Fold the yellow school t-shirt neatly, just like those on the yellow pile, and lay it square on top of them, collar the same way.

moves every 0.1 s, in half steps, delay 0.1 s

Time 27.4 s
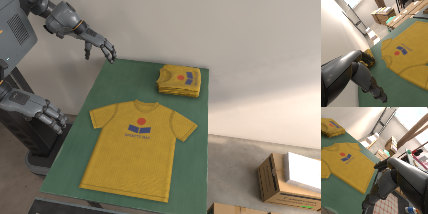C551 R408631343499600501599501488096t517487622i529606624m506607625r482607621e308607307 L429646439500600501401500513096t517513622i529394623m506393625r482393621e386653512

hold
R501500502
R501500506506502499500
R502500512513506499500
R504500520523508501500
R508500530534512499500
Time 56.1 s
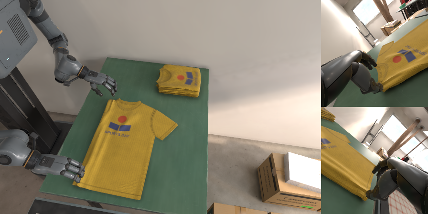C551 R417689324529596497595471488056t517511623i527583624m506583624r484584621e290646335 L431689424529596496405529512056t517490623i527417625m506417624r484417621e351668508

R551492493501500511500 L551492493501500511500
R555496492502500512500 L556498494502500512500
R560496492502500512500 L560498492502500512500
R562498493502500512500 L563498490502500512500
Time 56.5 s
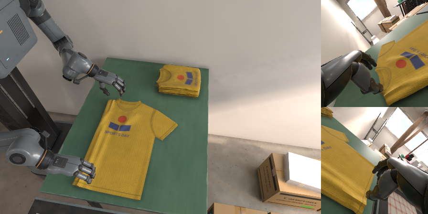C551 R426688323521598498597479488057t517510623i527583624m506583624r484584621e303647327 L441688423521598497403521512057t517490623i527417625m506417624r484417621e360668501

R564500492501500511500 L565498489501500511500e556486473
R566498491501500511500 L566498491500500512500
R566498491501500511500 L569498492500500512500
R564498492501500511500 L568498490501500511500
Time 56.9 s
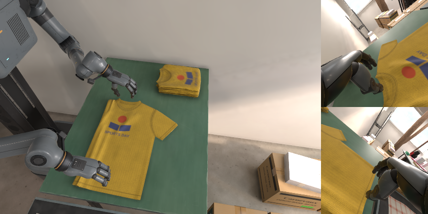C551 R442688321511599499599489488057t517510623i527583624m506583624r484584621e321647322 L457687421511599499401511512057t517490623i527417625m506417624r484417621e372666495

R561498491501500511500 L563498490501500511500
R558498493501500511500 L560500492500500509500e553472480
R553498493500500509500 L555498492501502506500e558466493
R547498494501500506500 L550498495501500506500e552468494
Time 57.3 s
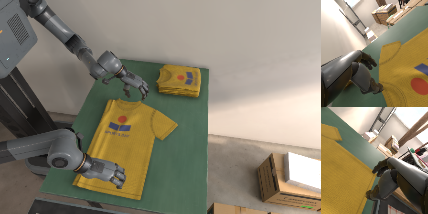C551 R455688319502600500599498488057t517510623i527583624m506583624r484584621e338646320 L470688419503600500401503512057t517490623i527417625m506417624r484417621e383661488

R530498497500500504500 L534498495500500504500e532478491
R513498499 L514498497
hold
hold
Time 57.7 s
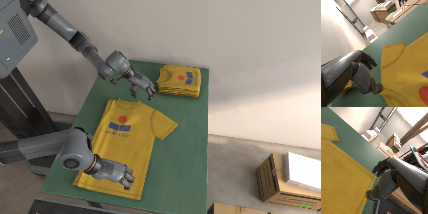C551 R460688319499600500599501488057t517510623i527583624m506583624r484584621e347644321 L476687419500600500401500513057t517490623i527417625m506417624r484417621e391656487

R498500501t500502500i500499500r500499500 Lt500498500r500501500
R500504500t500501500m500499500r500495500 L500506500m500501500r500504500
R499508498t500510499i500495500m500498500 L500510500t501489500i500505500m500503500
R498516497t500502500i500498500r500498500 L499516498t500498500i500502500m500502500r500502500
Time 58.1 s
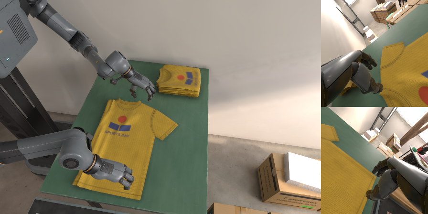C551 R460688319500600500599500488055t517511623i527582624m506583624r484581621e347645321 L476688419500600500401500513055t517489623i527417625m506417624r484419621e391656487

R498522497t500506500i500496500m500498500r500499500 L499520498t500495500i500503500m500502500r500501500
R497526495t501516498i499490499m500494499 L499528498t501483497i499510499m500506499
R499528494t500501500i500499500m500499500 L499532498t500498500i500502500m500501500
R499532494t500495501m500499501 L498534497t500504500m500501500
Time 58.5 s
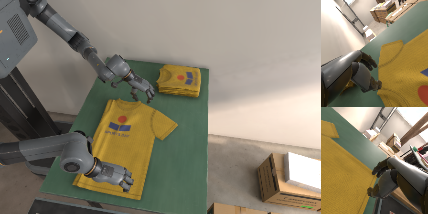C551 R460693318500600500599500488037t517523623i526575624m506579624r484579621e346646322 L476693418500600500401500513037t517477623i526425625m506422624r484420621e390657487

R497534495m500501501 L498534497m500499501
R497534495 L499532498i500498500
R497532495 L499532498
R497528495 L501528497e502498503
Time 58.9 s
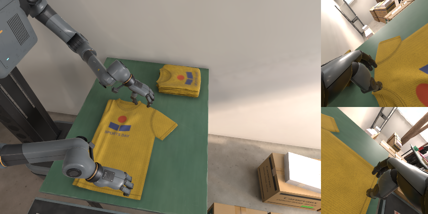C551 R459700317500600500599500488048t517515624i526579624m506579625r485579621e346647324 L476700418500600500401500513047t517484623i526422625m506421625r484421621e388658486

R497524495 L499526498e507496508
R499518498 L500516500e508494510
R500512500 L500512500e507494508
R500504500 Le505496504
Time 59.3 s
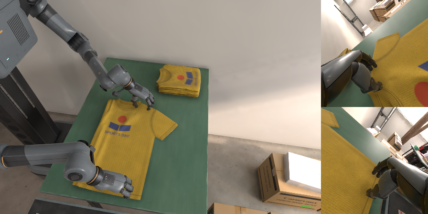C551 R459705316500600500599500488048t517514624i526579624m506579625r485579621e346648325 L475705418500600500401500513047t517485623i526421625m506421625r484421621e389657487

hold
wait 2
R500502500 L500502500
R500506500 L500506500
R500508500 L500508500
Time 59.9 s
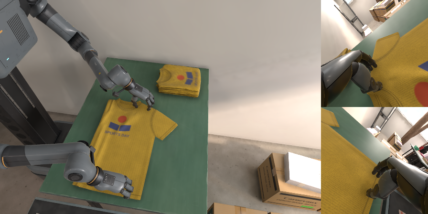C551 R459705315500600500599500488048t517514624i526579624m506579625r485579621e346649325 L476706417500600500401500513047t517485623i526421625m506421625r484421621e390656487

R500508500 L498510501
R500508500 L498508501
R500506500 L500506500
R498504501 L500504500
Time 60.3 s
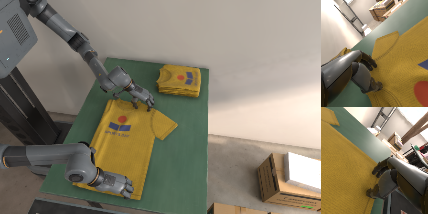C551 R459707315500600500599500488048t517514624i526579624m506579625r485579621e346649325 L475707417500600500401500513047t517485623i526421625m506421625r484421621e389657487

hold
R500504500t500500499
Lt500501501
Rt500504500i500498501m500497500r500497500 Lt500497501i500503500m500503500r500503500
R496504500t500505500i500495500m500495500r500495500 L497504499t500495500i500505500m500505500r500505500
R494504501m500495500 L494504501m500505500
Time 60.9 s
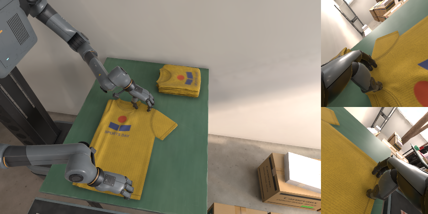C551 R459707316500600500599500488048t517515623i526578624m506579625r485579621e347649325 L475707417501600500401501513046t517485624i526422625m506421625r485421621e389657487

R494504501t500505500i500495500m500495500r500495500 L494504501t500495500i500505500m500505500r500505500
R493504499i500496500m500495500r500495500 L494504501t500496500i499505500m500505500r500504500
R493504499t501504500i500496500m500495500 L494504501t500496500i500505500m500505500r500504500
R493504499t501504500i500495500m500495500r500496500 L492504502t500495500i499505500m500505500r500504500
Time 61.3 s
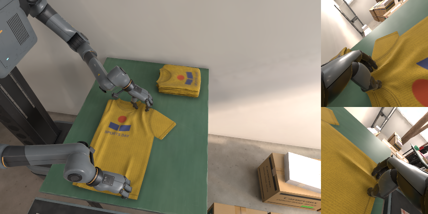C551 R458707316500600500599500488037t516520624i526573625m506573625r485573621e345649325 L474707417500600500401500513036t517480624i526428625m506428625r485427621e389657488

R493504499t500504500m500495500r500496500 L492504502t500496500i499506500m500505500r500504500
R492504502t500504500i500496500m500495500r500496500 L492504502t500496500i499506500m500505500r500504500
R492504502t500504500i500495500m500495500r500496500 L495504503t500496500i499506500m500505500r500504500
R491504500t500504500m500495500r500496500 L495504503t500496500i499506500m500505500r500504500
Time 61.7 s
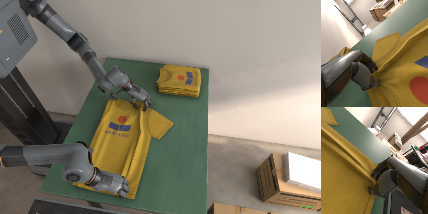C551 R457707316500600500599500488028t517524623i525569625m506568625r486568621e344649325 L473707417500600500401500513025t517475624i525433625m506433625r485431621e388658488

R493504499t500504500i500495500m500495500r500496500 L492504502t500496500i499506500m500505500r500504500
R493504499t500503500i500495500m500495500r500496500 L492504502t500496500i499507500m500505500r500504500
R491504500t500503500i500495500m500495500r500496500 L492504502t500496500i499507499m500505500r500504500
Rt500503500i500495500m500495500r500496500 Lt500496500i499507499m500505500r500504500
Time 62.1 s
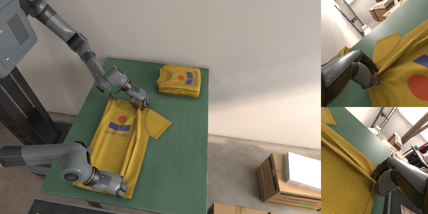C551 R455707316500600500599500488016t517530623i525563625m506561625r486563621e342649325 L471707418501600500401501513013t517469624i525441625m506440625r486437621e387658489

R496504500t500503500i499495500m500494500r500496500 L497504502t500496500i499507500m500505500r500504500
Rt500504501i499494500m500494500r500496500 Lt500496500m500505500r500504500
Rt500504500i499494499m500494499r500496500 Lt500495500i499506499m500506500r500504500
Rt500505500i499494500m500494500r500496500 Lt500494499i500506498m500506499r500504500
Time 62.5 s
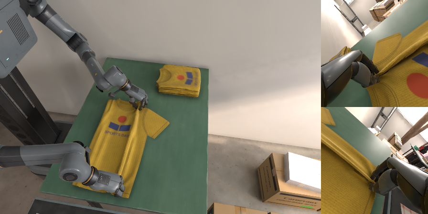C551 R454707316500600500599500488007t517533624i524557625m506555625r486558621e341650325 L471707418501600500401501513004t517466624i524447626m506445625r486441621e386659489

R497506499t500507500i499494500m500494500r500495500 L498506501t500496499m500506499r500504500
Ri499494500r500495500 L498506501t501488497i499507498m500504498r501507500
Rt500508499i500494498r500495500 Lt503472490i499516494m500507496r501508500
Rt502519493i499488495m500492496r500495500 Lt506459479i498524488m500511493
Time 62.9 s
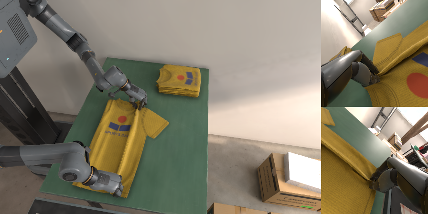C551 R454707316500600500599500488000t516535625i524552625m506551626r487553621e341649325 L471707418501600500401501513002t516467625i524449625m506448625r487447621e386659489

Rt504534484i498480491m500488493 Lt507456476i498527486m500513492r500503500
Rt507544475i498473486m500484491
hold
Lm500514493
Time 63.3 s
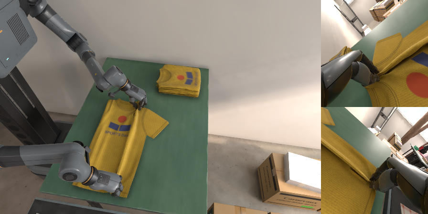C551 R454707316500600500599500488000t516537624i524550625m506550626r487548621e341650325 L470707418501600500401501513000t516464624i524449625m506448625r487452621e386659489

R497500499 L498500501
R496490500 L497488502
R493482499 L494480501t507457476
R493476499 L492476502
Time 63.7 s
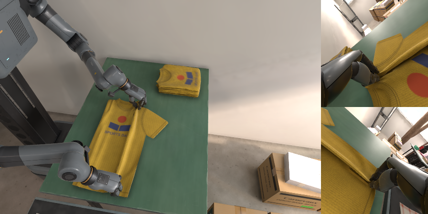C551 R453706316500600500599500488000t516537624i524550625m506550626r487548621e341649324 L470706418500600500401500513000t517464624i524449625m506448625r487452621e386659490

R491474500 L489474501
R490474503 L489474501
R489474501 L489474501
R489472501 L489474501
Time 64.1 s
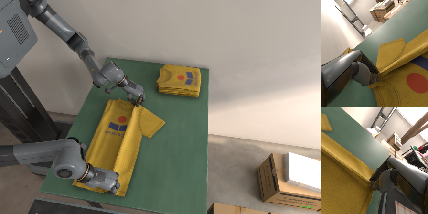C551 R452700317500600500599500488000t516538624i524550625m506550626r487548621e338648323 L468700418500600500401500513000t517464624i524449625m506448625r487452621e385659491

R488470502 L488472502e503498510
R486472503 L486472503
R485472502 L486470503
R485470502 L485470502
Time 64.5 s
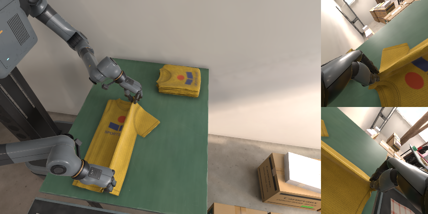C551 R449694317500600500599500488000t516538624i524550625m506550626r487548621e335646321 L465694419500600500401500513000t517464624i524449625m506448625r487452621e385659493

R482470501 L483470503
R480470502 L481470503
R481468503 L480470504
R480470504 L480470504
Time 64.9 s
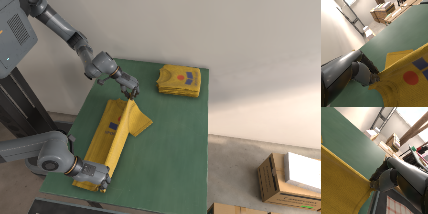C551 R445688317500600500599500488000t516538624i524550625m506550626r487548621e332644319 L461688419500600500401500513000t517464624i524449625m506448625r487452621e385659494

R477472504 L477472504
R476472502 L477472504
R474472503 L475472505
R475472505500500500500 L473472506
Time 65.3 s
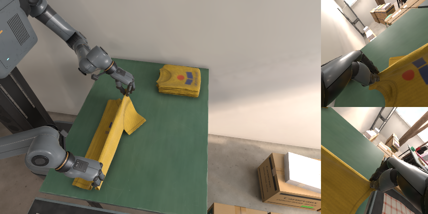C551 R440681318500600500599500488000t516538624i524550625m506550626r487548621e327642317 L457682420500600500401500513000t517464624i524449625m506448625r487452621e383660495

R474474503 L472474504501500502500
R472476504 L474476503
R472478504501500502500 L472478504
R472478504500500504500 L471480505500500504500e498500505
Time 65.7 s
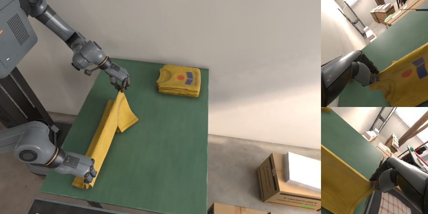C551 R434676319500600500599500488000t516538624i524550625m506550626r487548621e322640316 L451676420500600500401500512000t517464624i524449625m506448625r487452621e382661495

R471480505501500506500 L471480505501500506500
R472480504501500506500 L472480504501500506500
R472482504 L471482502501500506500
R472484504500500504500 L472484504
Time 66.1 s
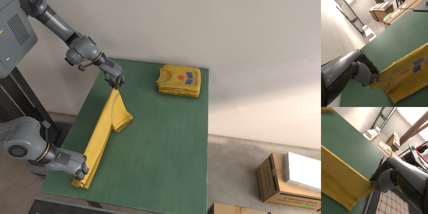C551 R428671320497600500599503488000t516538624i524550625m506550626r487548621e318638315 L444672421496600500401496512000t517464624i524449625m506448625r487452621e381661496

R472486504501500506500 L472486504500502504500
R474486503501500506500 L473488506501500506500
R474488503501500506500 L475488505501500506500
R477488504501500506500 L476488502501500506500
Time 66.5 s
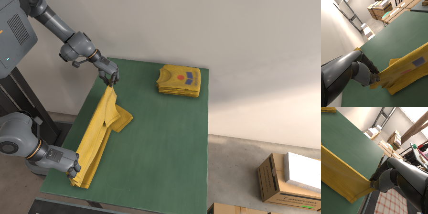C551 R422669320493600501599507487000t516538624i524550625m506550626r487548621e314636315 L438669422493600501401493512000t517464624i524449625m506448625r487452621e380662495

R477490504499500507500 L477490504501500506500
R477492504501500506500 L477492504501500506500
R477494504501500506500 L479492503501500506500
R480494502501500506500 L480492502501500506500
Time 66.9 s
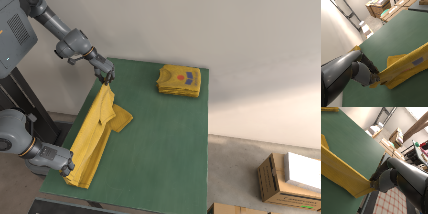C551 R418667321489599501599511488000t516538624i524550625m506550626r487548621e311634315 L434667423489599501401489512000t517464624i524449625m506448625r487452621e379663494

R485494502 L486494503
hold
hold
L500500500
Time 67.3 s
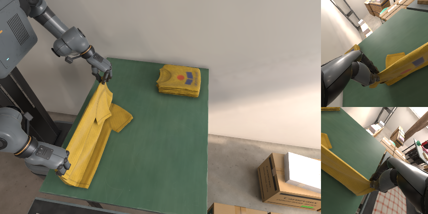C551 R414666321487599502598514488000t515538624i524550625m506550626r487548621e309633315 L431666423486599501402486512000t517464624i524449625m506448625r487452621e378663494

hold
hold
L500500500
hold
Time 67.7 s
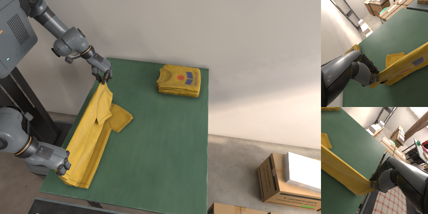C551 R414666321486599502598514488000t515538624i524550625m506550626r487548621e309633315 L431666423486599502402486512000t517464624i524449625m506448625r487452621e378663494

hold
hold
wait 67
R494496501 L494496501
R486494503499500498500 L486494503
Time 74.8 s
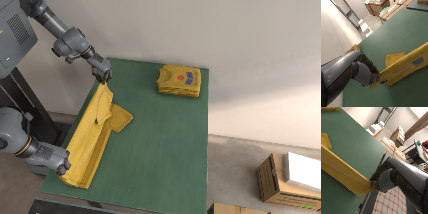C551 R414666321486599502598514488000t516538624i524550625m506550626r487548621e309633315 L431666423486599502402486512000t517464624i524449625m506448625r487452621e378663494

R479494503 L479494503501500497500
R477494504499500498500 L477494504
R479498503499500498500 L479498503499502498500
R485500502 L483502503499500498500i498528485
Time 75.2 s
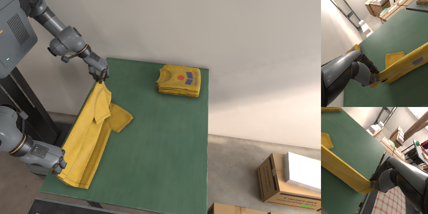C551 R411665322488599502598513487000t516538624i524550625m506550626r487548621e305634316 L427665423488599502402488512000t517464624i524449625m506448625r487452621e377664494

R491504500 L490506503500500500500
R497508502 L496508500
R504510500502500503500 L506510499500500504500
R512512498501500506500 L512512498501500506500
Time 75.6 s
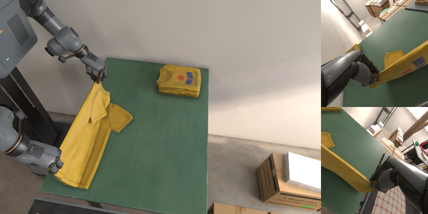C551 R408665322488599501598512487000t516538624i524550625m506550626r487548621e302634318 L425666424488599501402488513000t517464624i524449625m506448625r487452621e375664495

R519514497499500507500 L517512497501500506500
R520514498501500506500 L520514498501500506500
R520514498502500508500 L520514498500500509500
R520516498500500509500 L520516498500500509500
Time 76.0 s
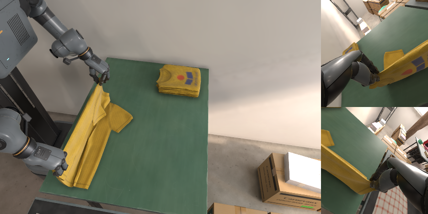C551 R411668322483599502598517488000t516538624i524550625m506550626r487548621e307634315 L428669423483599502402483512000t517464624i524449625m506448625r487452621e376664494

R521518497500500509500 L521518497502500508500
R523518496502500508500e532490487 L523518496502500508500
R523518496502500508500 L525518495500500509500
R525518495500500509500 L526518497500500509500
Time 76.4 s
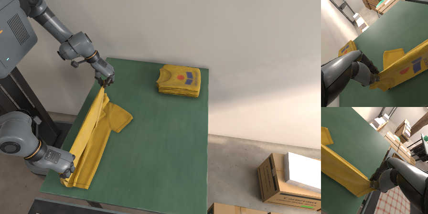C551 R416672321476597503596524488000t516538624i524550625m506550626r487548621e315632313 L432673423477597503404477512000t516464624i524449625m506448625r487452621e378663492

R526520497500500509500 L524520498500500509500
R526520497500500509500 L526522497500500509500
R526522497502500508500 L526522497500500509500
R526522497502500508500 L525522495500502509500e520490496
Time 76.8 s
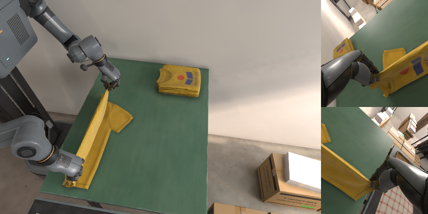C551 R421677320470595504594531488000t516538624i524550625m506550626r487548621e323632311 L437677422470595504405470512000t516464624i524449625m506448625r487452621e380662490

R526522497501500511500 L525522495500500509500e530484504
R526522497501500511500 L528522496501500511500e533480507
R529522498500500509500 L528520496501500511500e527482499
R528522496500500509500 L529522498501500511500
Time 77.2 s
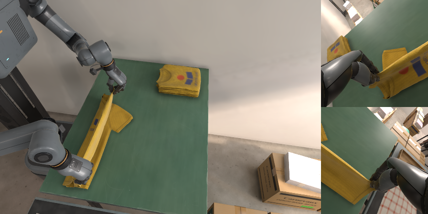C551 R426681320462593505592538488000t516538624i524550625m506550626r487548621e332633311 L443682421463593505408462512000t516464624i524449625m506448625r487452621e386659490

R526520497501500511500 L526522497501500511500
R526522497501500511500 L525522495500500509500
R526522497501500511500 L525522495500500509500e525482495
R526520497501500511500 L525520495501500511500e532474500
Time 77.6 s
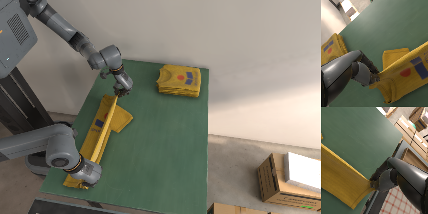C551 R432686319455589506588545489000t516538624i524550625m506550626r487548621e342634313 L448687421455589506411455511000t516464624i524449625m506448625r487452621e390656487

R526520497500500509500 L526520497501500511500e529476495
R526520497500500509500 L526520497500500509500
R523520496502500508500 L523518496499500507500
R523518496501500506500 L523518496501500506500
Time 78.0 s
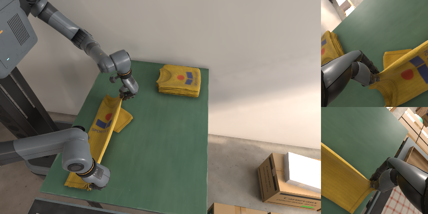C551 R437691318448585507585552489000t516538624i524550625m506550626r487548621e352636316 L454691420448585507415448511000t516464624i524449625m506448625r487452621e396651485

R521518497501500506500 L520518496501500506500
R520518498499500507500 L520518496499500507500e519478489
R519516497499500507500 L521516497499500507500e523476492
R518516499500500504500 L520514498501500506500e520476491
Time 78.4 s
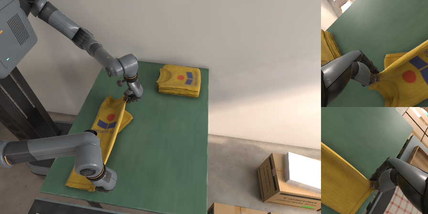C551 R442695318444582507582557490000t516538624i524550625m506550626r487548621e360636320 L458695419444582507418443510000t516464624i524449625m506448625r487452621e400647482

R517514497500500504500 L514514497e517480490
R515510498500500504500 L514510497499500503500e514482492
L509506500
R503502501 L503502501
